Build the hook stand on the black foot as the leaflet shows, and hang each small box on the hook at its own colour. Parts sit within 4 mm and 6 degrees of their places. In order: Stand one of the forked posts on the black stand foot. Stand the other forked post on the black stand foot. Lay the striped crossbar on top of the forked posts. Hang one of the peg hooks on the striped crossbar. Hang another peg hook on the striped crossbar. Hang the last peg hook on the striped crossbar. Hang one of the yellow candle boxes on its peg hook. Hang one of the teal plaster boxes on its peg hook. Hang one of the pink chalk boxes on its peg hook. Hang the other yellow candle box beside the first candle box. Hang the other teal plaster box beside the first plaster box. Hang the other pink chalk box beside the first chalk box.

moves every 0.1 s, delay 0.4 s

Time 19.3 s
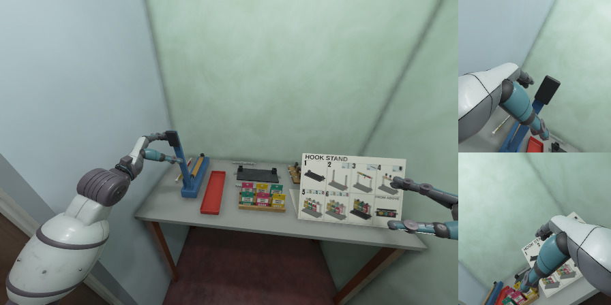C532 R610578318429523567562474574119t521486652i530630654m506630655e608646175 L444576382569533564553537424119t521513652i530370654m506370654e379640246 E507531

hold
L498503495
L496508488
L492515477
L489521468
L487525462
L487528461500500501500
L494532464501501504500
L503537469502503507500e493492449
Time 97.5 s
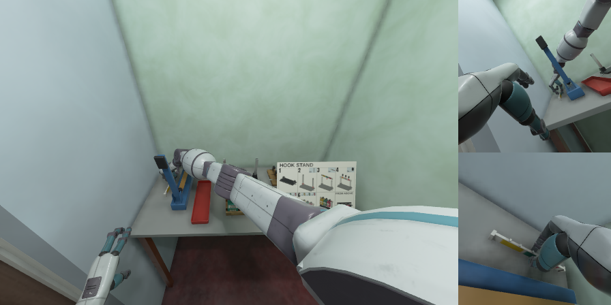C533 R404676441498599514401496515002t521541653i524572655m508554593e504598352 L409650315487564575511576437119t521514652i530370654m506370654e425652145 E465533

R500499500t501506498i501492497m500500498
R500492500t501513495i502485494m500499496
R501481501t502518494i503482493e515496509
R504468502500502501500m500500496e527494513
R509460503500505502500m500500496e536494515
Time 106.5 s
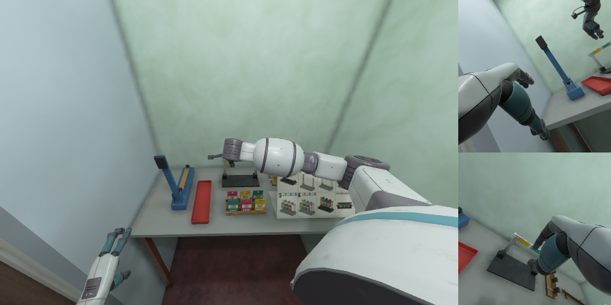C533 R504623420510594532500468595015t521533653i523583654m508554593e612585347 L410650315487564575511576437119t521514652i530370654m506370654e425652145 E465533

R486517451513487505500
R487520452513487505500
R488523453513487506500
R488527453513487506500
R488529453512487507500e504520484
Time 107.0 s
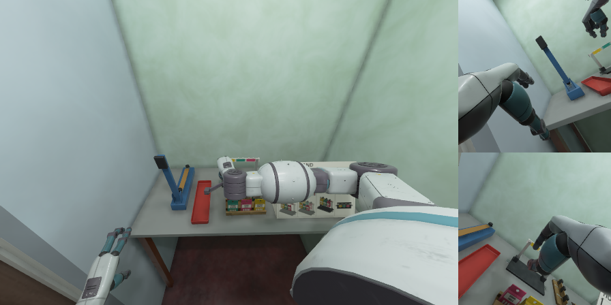C533 R494625393496584554483446583015t521533653i523583654m508554593e617588341 L410650315487564575511576436119t521514652i530370654m506370654e425652145 E465533

R488532454511487508500e502521485
R489534456511487508500
R490535458510488507500
R491531462509489507500
R493526471506492505500
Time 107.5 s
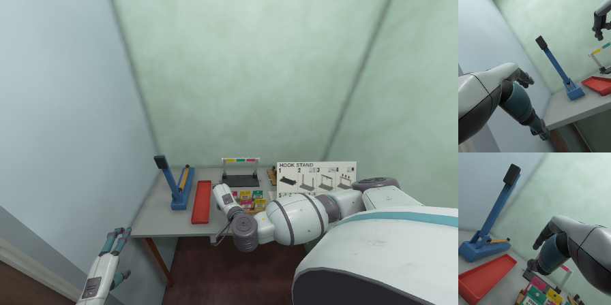C533 R486636368473568569472427562015t521533653i523583654m508554593e621598333 L409650315487564575511576436119t521514652i530370654m506370654e425652145 E465533

R496518481503495503500
R497509491501498501500
hold
hold
hold
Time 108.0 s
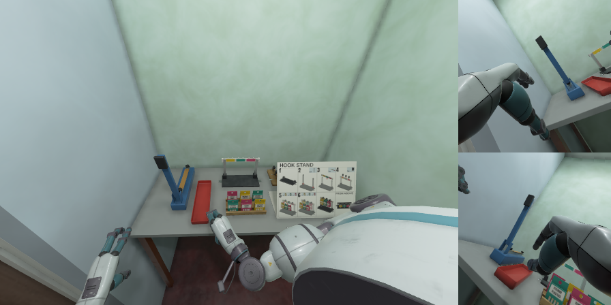C533 R481651348453551572472414543015t521533653i523583654m508554593e620610325 L410650315487564575511576436119t521514652i530370654m506370654e425652145 E465533

hold
Re503502494
Re507507486
Re509511480
R501501500e509512478
Re509512477
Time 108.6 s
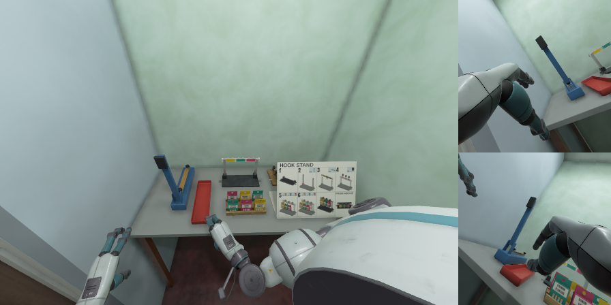C533 R480653345451550571472413541015t521533653i523583654m508554593e620612324 L410650315487564575511576436119t521514652i530370654m506370654e425652145 E465533

Re508512476
Re507513475
Re506513474
Re506513473
Re505513472
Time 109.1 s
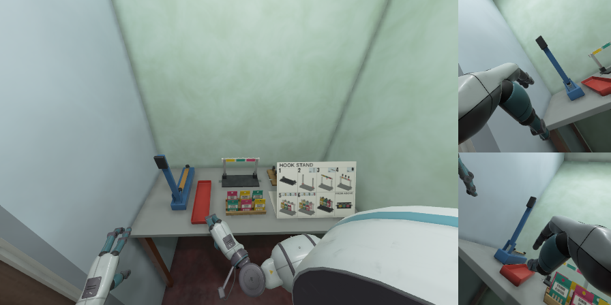C533 R480654346451550571471414542015t521533653i523583654m508554593e624617314 L409650315487564575511577437119t521514652i530370654m506370654e425652145 E465533

Re504514470
R501500500e503514468
Re503514467
Re501515466
Re499515465
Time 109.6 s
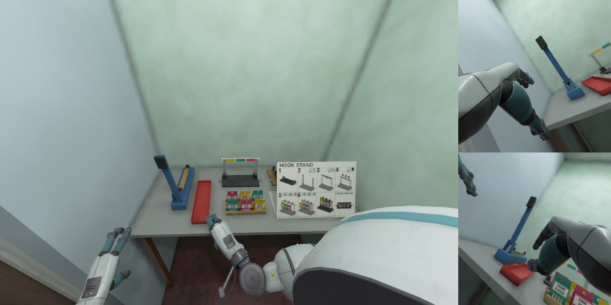C533 R480654346451550571471414542015t521533653i523583654m508554593e627624300 L409650315487564575511576436119t521514652i530370654m506370654e425652145 E465533

Re497515463
Re495515461
Re494515460
R501500500e491515459
Re490514460
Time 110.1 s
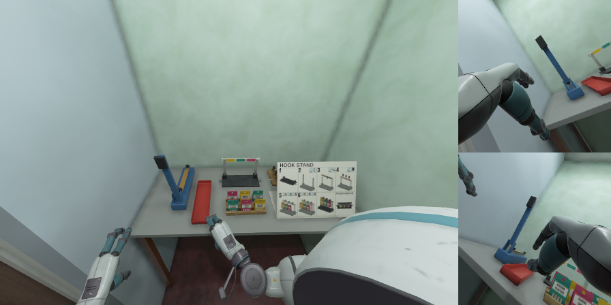C533 R480654345451551571471414542015t521533653i523583654m508554593e628632282 L410650315487565575511576436119t521514652i530370654m506370654e425652145 E465533

Re487514460
Re486513459
Re482513459
Re480512459
Re478511459
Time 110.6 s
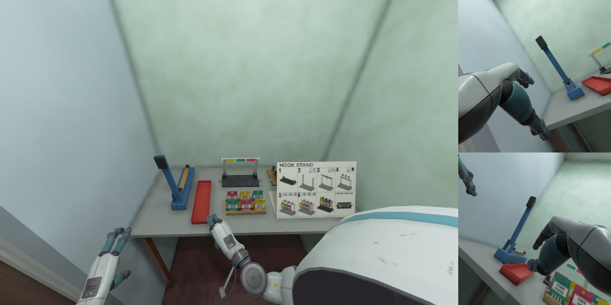C533 R480654346451551571471414542015t521533653i523583654m508554593e624640261 L410650315487564575511576436119t521514652i530370654m506370654e425652145 E465533

Re476510461
R501501500e478508466
Re488504481
hold
hold
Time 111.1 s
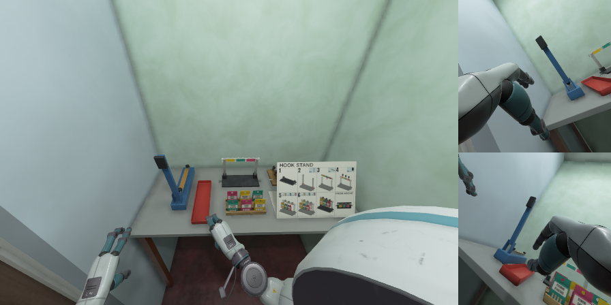C533 R480654346451550571471414541015t521533653i523583654m508554593e614647239 L409650315487564575511577437119t521514652i530370654m506370654e425652145 E465533

hold
hold
hold
B499497494
B498493484
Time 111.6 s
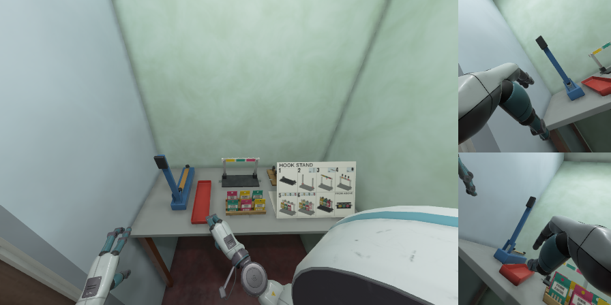C533 R480654346451550571471414541015t521533653i523583654m508554593e609649230 L409650315487564575511576436119t521514652i530370654m506370654e425652145 E465533

B497488472
B496482460
B495477450
B494474442
B493471435
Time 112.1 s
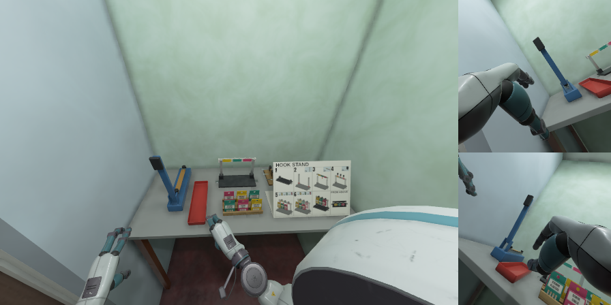C533 R480654346451550571471414541015t521533653i523583654m508554593e609649231 L410650315487564575511577437119t521514652i530370654m506370654e426652145 E465533

B491469428
B491467424
B491466422
B490465421
B490466422
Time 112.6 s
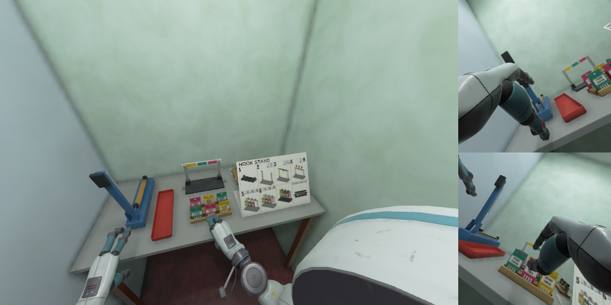C533 R480654346451550571471414542015t521533653i523583654m508554593e607649232 L409650315487564575511576436119t521514652i530370654m506370654e426652142 E465533

B491467425
B492470431
B493473437
B494476445
B495480454
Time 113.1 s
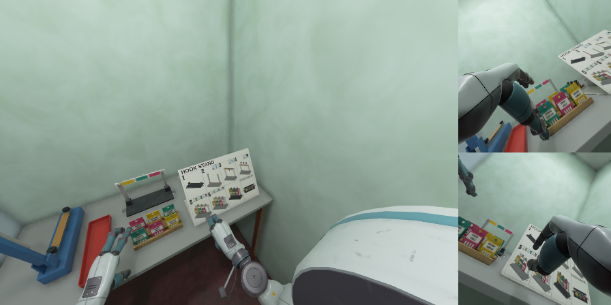C533 R480654346450550571471414542015t521533653i523583654m508554593e607649232 L409650315487565575511576436119t521514652i530370654m506370654e426652142 E465533

B496484465
B498489476
B499495488
hold
hold
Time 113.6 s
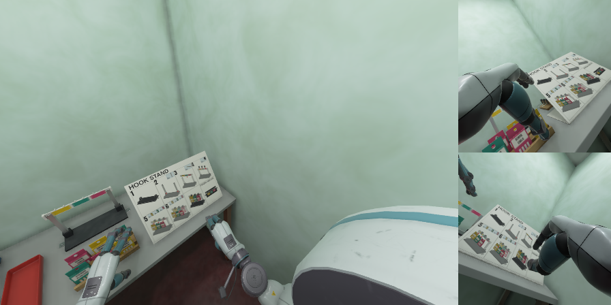C533 R480654346450550571472414542015t521533653i523583654m508554593e608648231 L409650315486565575511576436119t521514652i530370654m506370654e425652144 E465533

hold
hold
hold
hold
hold
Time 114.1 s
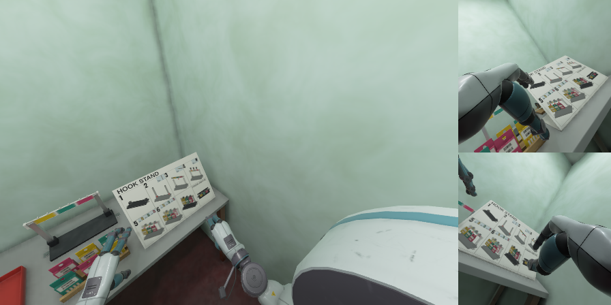C533 R480654346451550571471414541015t521533653i523583654m508554593e609649230 L409650315487564575511576437119t521514652i530370654m506370654e426652146 E465533

hold
E509500
E532500
E565499
E599499
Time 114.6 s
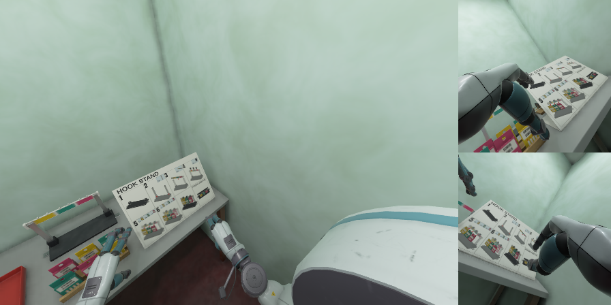C533 R480654346451550571472414541015t521533653i523583654m508554593e609649230 L409650315487564575511576436119t521514652i530370654m506370654e425652145 E465533

E625498
E639498
E638497
E623498
E596498
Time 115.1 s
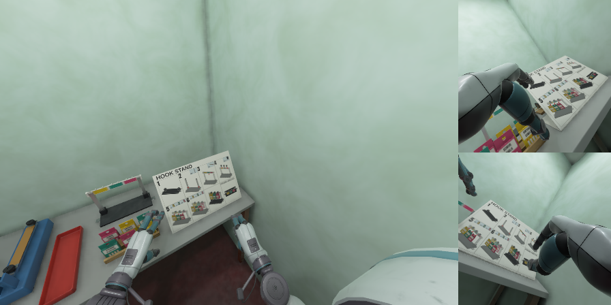C533 R514654347473550582484414548015t521533653i523583654m508554593e605649199 L438650337509564576493576436119t521514652i530370654m506370654e405652170 E482533

E560499
hold
hold
hold
hold
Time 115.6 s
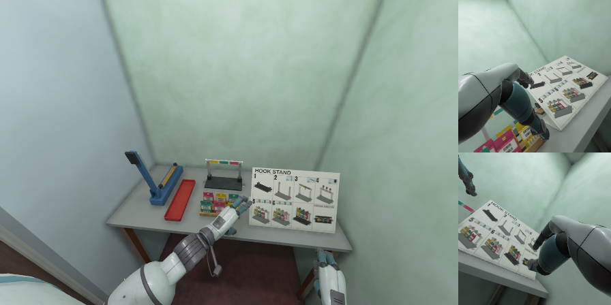C532 R584654314529550582517414547015t521533653i523583654m508554593e566649142 L518650353553564555455576454119t521514652i530370654m506370654e390652241 E519532

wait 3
Li499500500m500506500
Li496500500m500535495
Li494500499m501564471
Li493500499m502562449
Lm503536448
Lm502512468
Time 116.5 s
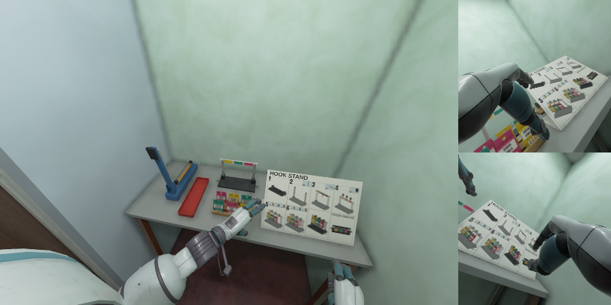C532 R590654308534550579520414546015t521533653i523583654m508554593e560649137 L527650351557564551452576457119t521514652i530370654m506371654e391652248 E523532

hold
Lm500501496
hold
hold
hold
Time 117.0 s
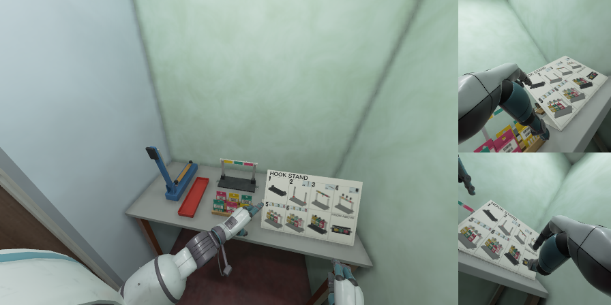C532 R590654308534550579520414546015t521533653i523583654m508554593e560649137 L527650351557564551452576457086t521514652i522370653m508444597e391652248 E523532

L500496509500501501500t500498500i500509502
L499492519500502503500t500495501i500512502
L498487532500503505500t500492501i500514501
L498483542500503506500t500491501i500511500
L499479549500504506500t500490500i500510500
L499479550500505507500t500490500i500510500
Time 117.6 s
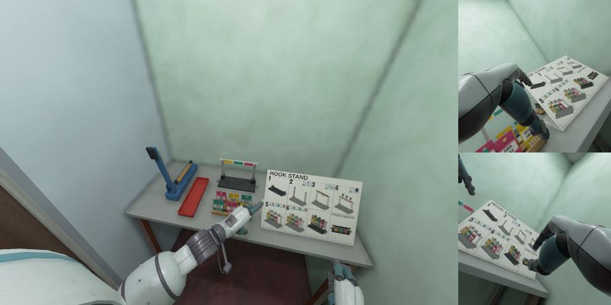C532 R590654308534550580520413546015t521533653i523583654m508554593e560649138 L527649354557565551451576458081t522512652i522376654m508445593e391652251 E523532

L499478551501505508500t500489500i500511500e489458570
L500478551501505508500t500489500i500511500e498463561
L504478550501505510500t500489500i500511500e507466556
L509478550502506511500t499489500i500511500e515469554
L514477550503507512500t500489500i501510500e525474551
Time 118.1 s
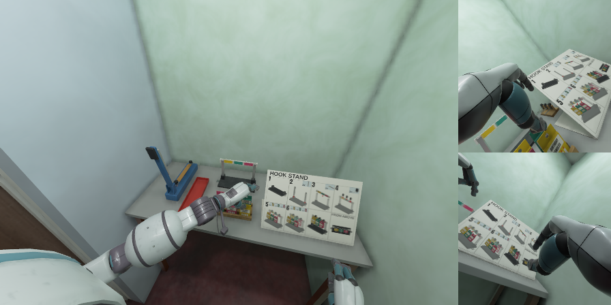C532 R590654308534550579520414546015t521533653i523583654m508554593e560649137 L526640378552571548439570462057t522497653i522395654m508445593e383638284 E523532

L518482548504508514500t500489500i500504500e535483546
L523480545505509515500t500490500i500504500e542484544
L527482540505510516500t500502500i500501500e543477545
L530484536505509516500t501494499i502511499m500500498
L531488534505509516500t500499500i500501500m500500501
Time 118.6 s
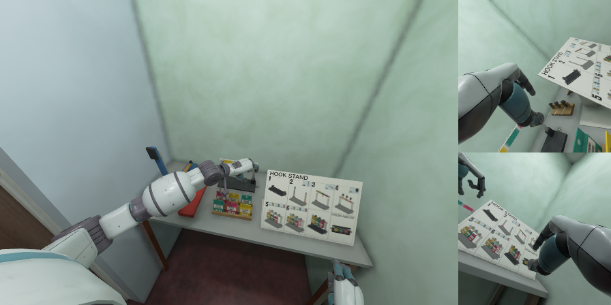C532 R590654308534550579520414546015t521533653i523583654m508554593e560649137 L529630405541579546423557472032t521480653i522411654m508446593e389621314 E523532

L533492534505509516500t500495500m500500501
L534495534505509516500i499500500m500500501
L537504534505508515500t501485497i502514497m500500497
L538513534506507514500t500499500i500499500m500500499
L536525531505505511500t499501501i499494501m500500501
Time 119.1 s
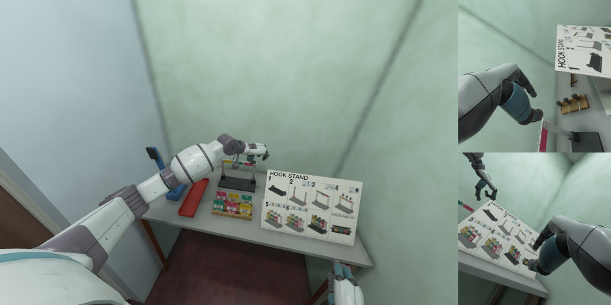C532 R590654308534550579520414546015t521533653i523583654m508554593e560649138 L544622426526584547406533492022t522473653i523417654m509446593e412609338 E523532

L533533527503504507500
L529540522502502504500
L526543518502501503500t500501500
L523543514
L522541509502500501500
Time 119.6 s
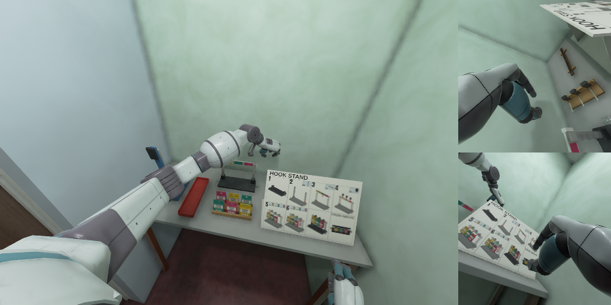C532 R590654308534550579520414546015t521533653i523583654m508554593e560649138 L562629445512585551401510507018t521469653i523415654m509446593e442597351 E523532

L519540502
L516537496
L511530495
L507520496501500500500
L503510497e501500500
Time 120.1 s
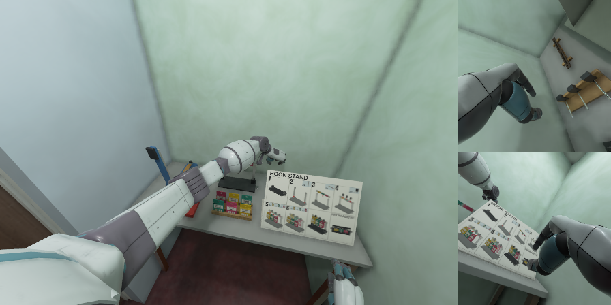C532 R590654308534550579520414546015t521533653i523583654m508554593e560649138 L575650453510584553401505510020t521470653i522414655m509446593e466598349 E523532

L501505498e497497502
hold
L501501499
hold
hold
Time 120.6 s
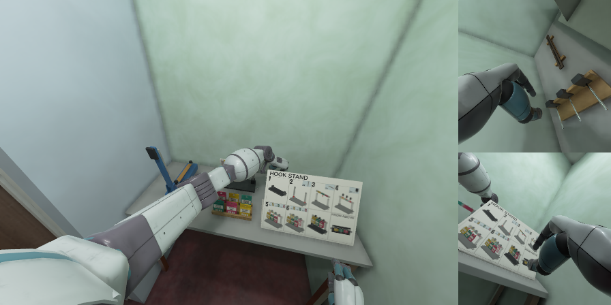C532 R590654308534550579520414546015t521533653i523583654m508554593e560649138 L580661451510584553401505510020t521471653i522414655m509446593e473601346 E523532

hold
L497509499t500497500i500502500
L495518497500499501500t500494500i500505500
L495522497
L498518498t500495500i500505500
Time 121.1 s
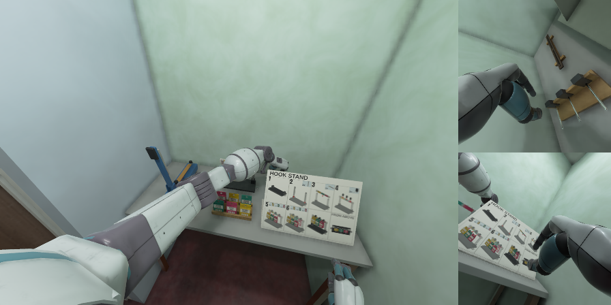C532 R590654308534550579520414546015t521533653i523583654m508554593e560649137 L580662451510584554401505510020t521471653i522414655m509446593e473601347 E523532

L499512500t500495500i501505500
L500509500i501505500
Lt500495500i501505500
Lt500495500i500505500
Lt500495500i500505500
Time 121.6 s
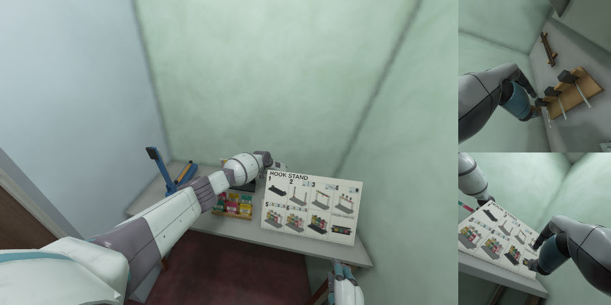C532 R590654308534550579520414546015t521533653i523583654m508554593e560649137 L578670449508584554401504509011t521464653i523419655m509446593e473604345 E523532

Lt500495500i500505500
Lt500499500i500501500
Lt501496498i501504498m500500499
L500499500t501492497i501508497m500501496
L500491500t501490497i502510497
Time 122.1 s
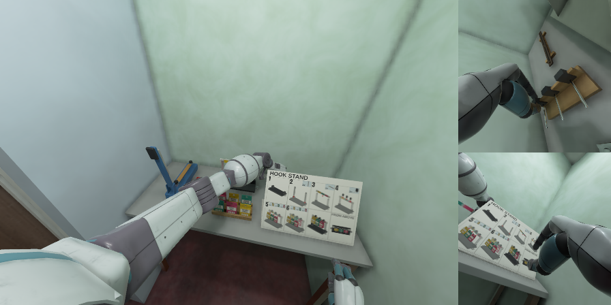C532 R590654308534550579520414546015t521533653i523583654m508554593e560649138 L578671450508584554401504509001t521458654i524427655m509446593e474604344 E523532

L498480500m500500496
L493467501m500500496
L486460503m500500496
L476456506m500500496e468486512
L468457508
